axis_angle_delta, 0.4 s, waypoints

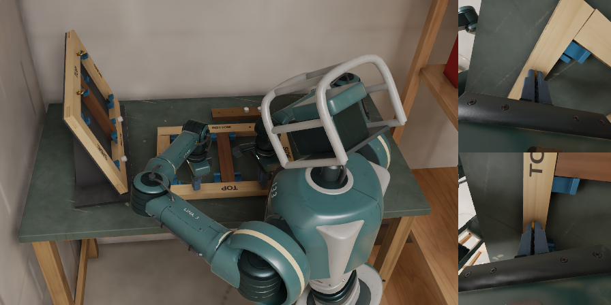R 297 -216 44, 0 -1 -100, 86 -51 0, 3. L 448 -81 41, 0 0 -100, 84 -54 0, 3. Base. Camera -212 761 1149, 40 -62 -67, -82 -57 4

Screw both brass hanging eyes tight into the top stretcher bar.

right position: 0.1 0.1 -0.4; rotation: 0.01 -0.01 -1.00 54.8; gripper: 0.0
left position: 0.0 0.0 -0.4; rotation: 0.00 0.00 -1.00 53.9; gripper: 0.0
base: 0.0 0.0 0.0
